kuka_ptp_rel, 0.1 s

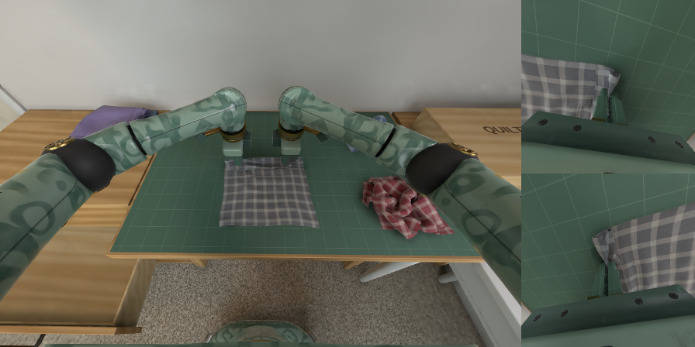R joints 81 16 -75 74 97 -107 0, 596 -76 829, 13 1 -99, -99 1 -13, 3. L joints 83 16 -78 75 98 -106 0, 590 71 827, 12 0 -99, 99 -1 12, 4. Torso joints 254. Base. Head 0 52. Camera 178 0 1281, 62 0 -78, 0 -100 0

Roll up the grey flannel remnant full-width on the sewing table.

R: PTP_REL {A1 -0.42, A2 1.49, A3 -0.43, A4 4.14, A5 -3.17, A6 0.98, A7 2.13}
R: GRIP(0.0)
L: PTP_REL {A1 -0.34, A2 1.57, A3 -0.33, A4 4.16, A5 -3.25, A6 1.13, A7 2.09}
L: GRIP(0.0)
